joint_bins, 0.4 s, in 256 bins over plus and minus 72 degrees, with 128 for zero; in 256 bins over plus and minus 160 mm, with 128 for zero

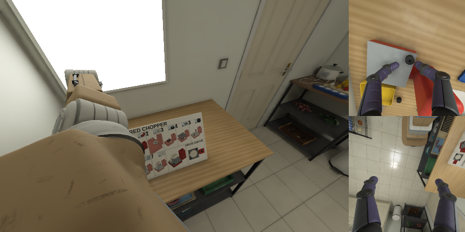R joints 150 -10 -146 63 -68 81 56, 410 -138 560, 0 0 -100, 0 100 0, 126, tips 0 -74 146, 0 74 147. L joints -42 90 -60 56 15 33 -77, -10 747 88, 0 -1 -100, 100 9 0, 35, tips 0 26 146, 0 -25 147. Torso joints 683. Base. Head 57 40. Camera 59 76 722, 41 64 -65, 84 -54 0

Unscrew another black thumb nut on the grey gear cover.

128 128 128 128 128 128 128 255 128 128 128 128 128 128 134 124 131 126 116 128 97 65 128 127 128 128 129 128 128 128 128 128 128 128
